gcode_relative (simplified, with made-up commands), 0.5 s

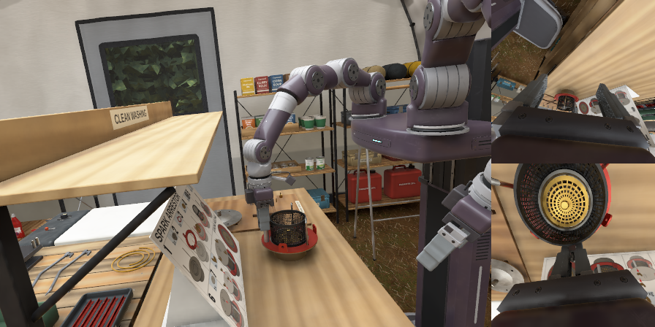R 501 92 887, 1 0 -100, -14 99 0, 13. L 212 437 968, 24 -43 -87, 86 50 -1, 94. Base. Camera 554 886 1271, -2 -97 -23, -99 5 -10

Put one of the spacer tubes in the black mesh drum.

T1 G91 G1 X0.9 Y0.3 Z-0.2 A0.0 B0.0 C0.0 S26.1
